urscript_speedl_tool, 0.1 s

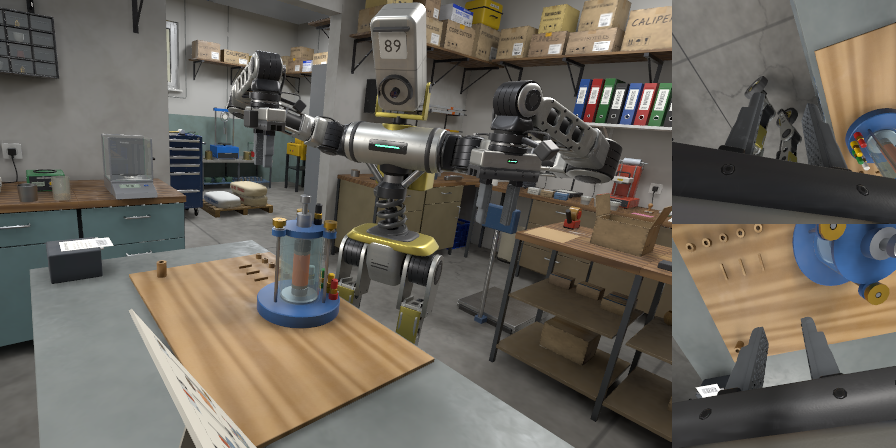R -163 111 918, 0 100 0, 61 0 -79, 33. L 307 151 693, 0 100 0, -100 0 -10, 37. Base. Camera 1301, 2 26 96, 100 -9 0

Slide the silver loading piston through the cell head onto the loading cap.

halt
